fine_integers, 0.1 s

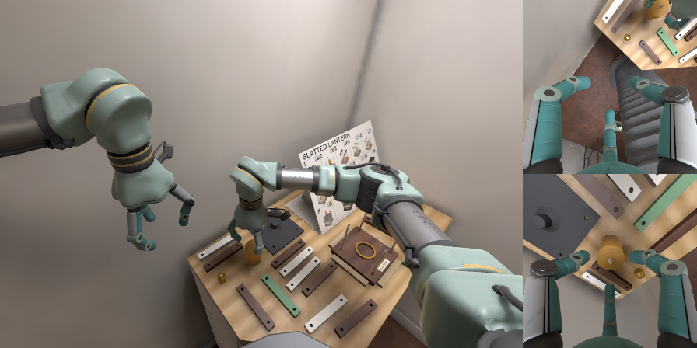R 504 -158 102, 0 0 -100, -51 86 0, 64, tips 0 -40 147, 35 20 146, -34 20 146. L 448 45 314, 0 0 -100, 0 -100 0, 63, tips 0 40 147, 34 -20 147, -34 -20 147. Base. Camera 108 -32 665, 74 -29 -61, -36 -93 0
50416,-15761,10173,-8243,30288,30,6415,0,-4041,14655,3476,1995,14605,-3430,2004,14625,44813,4464,31373,-31412,-18,27,6343,0,3993,14681,3446,-1953,14691,-3446,-1953,14691,0,0,0

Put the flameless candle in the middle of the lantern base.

50275,-15920,8003,-8237,30298,31,6442,0,-4026,14655,3503,1998,14604,-3473,2015,14618,44822,4448,31369,-31405,-22,40,6365,0,4070,14692,3485,-1962,14697,-3485,-1962,14697,16,-2,0
